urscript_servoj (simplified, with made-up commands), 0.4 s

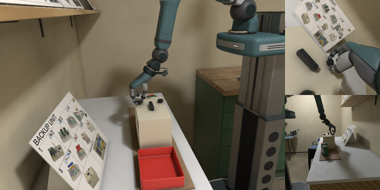R joints 0 55 113 -25 -2, 585 18 184, 0 -2 -100, 100 4 0, 5, tips 5 32 124, 25 62 126, 7 44 72. Torso joints 953. Camera 785 1007 587, -20 -92 -35, -97 23 -5
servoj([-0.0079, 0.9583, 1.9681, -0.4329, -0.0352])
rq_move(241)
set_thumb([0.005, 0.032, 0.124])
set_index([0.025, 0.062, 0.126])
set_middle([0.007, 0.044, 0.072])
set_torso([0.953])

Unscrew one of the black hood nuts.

rq_move(245)
set_thumb([-0.002, 0.033, 0.124])
set_index([0.031, 0.061, 0.126])
